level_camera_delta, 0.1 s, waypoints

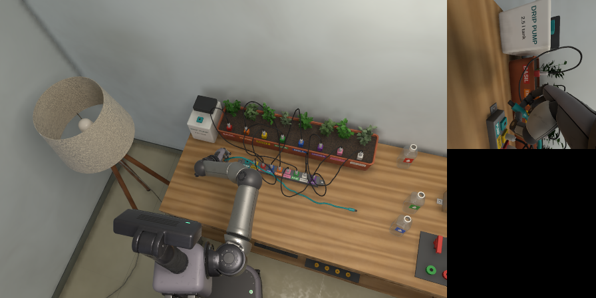R -205 1568 732, 55 83 1, 8 -6 100, 1, tips 15 29 89, 16 48 91, 6 37 53, -8 36 47. Base. Camera 2460, -13 89 45, 99 15 0

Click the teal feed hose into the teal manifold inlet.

R532492507495496467499t502517490i504483488m500500500r500499501 B500500500
